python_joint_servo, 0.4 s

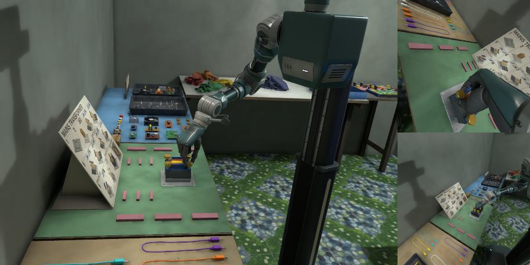R joints -28 42 -9 122 22 -47 15, 342 -214 87, 0 1 -100, 96 28 0, 10, tips 14 30 124, 16 65 126, 7 45 63, -10 43 56, -22 42 51. Torso joints 871. Base. Camera 897 803 644, -47 -81 -35, -88 48 7
arm.servo_j([-0.484, 0.734, -0.154, 2.130, 0.389, -0.817, 0.262])
arm.gripper.move(0.010)
arm.move_thumb(0.014, 0.030, 0.124)
arm.move_index(0.016, 0.065, 0.126)
arm.move_middle(0.007, 0.045, 0.063)
arm.move_ring(-0.010, 0.043, 0.056)
arm.move_little(-0.022, 0.042, 0.051)
torso.move(0.871)
base.move(0.000, 0.000, 0.000)

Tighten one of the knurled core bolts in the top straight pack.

arm.servo_j([-0.483, 0.732, -0.154, 2.132, 0.386, -0.824, 0.264])
arm.gripper.move(0.021)
arm.move_thumb(0.015, 0.021, 0.124)
arm.move_index(0.015, 0.074, 0.125)
arm.move_middle(0.007, 0.044, 0.068)
arm.move_ring(-0.010, 0.042, 0.058)
arm.move_little(-0.022, 0.041, 0.052)
